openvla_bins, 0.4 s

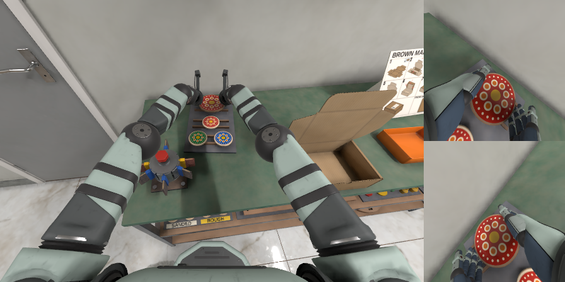R 4 -213 786, -78 -17 60, 61 -1 79, 25, tips 47 87 62, 22 120 82, 4 130 84, -15 124 78. L -6 -209 784, 80 -14 58, 59 4 -81, 26, tips 47 -87 63, 22 -121 81, 4 -130 84, -16 -123 80. Base. Head 0 52. Camera 1376, 0 -61 -79

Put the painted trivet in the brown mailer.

128 121 118 128 128 128 70 128 128 128 128 128 128 127 127 129 128 127 129 128 121 119 128 128 128 73 128 128 128 128 128 128 127 129 129 128 129 129 128 128 128 128 128
